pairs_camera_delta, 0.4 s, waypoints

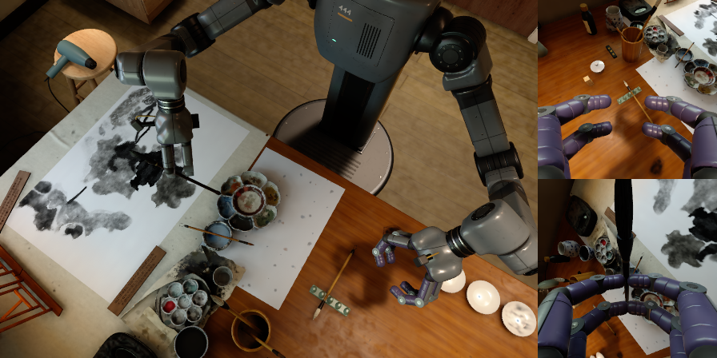R -221 -20 990, -3 78 62, -19 -61 77, 2, tips 22 -11 156, 22 10 156, -22 7 157, -22 -7 157. L 275 223 905, -55 52 66, -38 -85 35, 45, tips 22 32 156, 22 -32 156, -22 -32 156, -22 32 156. Camera 1943, 0 -39 -92

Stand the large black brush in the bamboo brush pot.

R: position x=+96 y=+87 z=-54 rotation rx=-1.0 ry=-23.8 rz=-11.4 grip=-2 thumb thumb_x=+0 thumb_y=+3 thumb_z=-2 index index_x=+0 index_y=-3 index_z=-2 middle middle_x=+0 middle_y=-6 middle_z=-3 ring ring_x=+0 ring_y=+6 ring_z=-3 | L: position x=+0 y=+0 z=+0 rotation rx=+0.0 ry=+0.0 rz=+0.1 grip=+1 thumb thumb_x=+0 thumb_y=+0 thumb_z=+1 index index_x=+0 index_y=+0 index_z=+0 middle middle_x=+0 middle_y=+0 middle_z=+0 ring ring_x=+0 ring_y=+0 ring_z=+0
